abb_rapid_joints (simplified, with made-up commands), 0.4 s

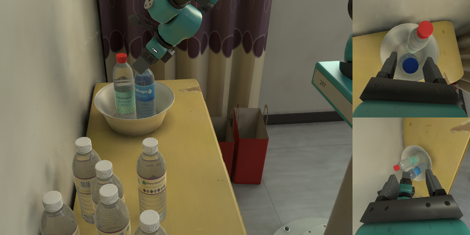R joints 10 20 118 85 -19 158, 546 -358 343, 59 -17 -79, -81 -12 -58, 62. L joints -32 69 71 115 -21 60, 688 -256 227, 59 -26 -76, -40 -92 0, 62. Camera 713 745 699, -10 -82 -56, -99 12 0
T_ROB_R: MoveAbsJ [9.6,19.6,118.4,84.9,-18.8,157.7], v10, fine, tool0;
T_ROB_R: g_MoveTo 62.4;
T_ROB_L: MoveAbsJ [-32.0,68.8,70.5,114.6,-21.1,60.4], v10, fine, tool0;
T_ROB_L: g_MoveTo 61.6;

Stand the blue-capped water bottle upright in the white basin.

T_ROB_L: MoveAbsJ [-32.3,67.8,71.8,113.9,-21.2,61.3], v20, fine, tool0;
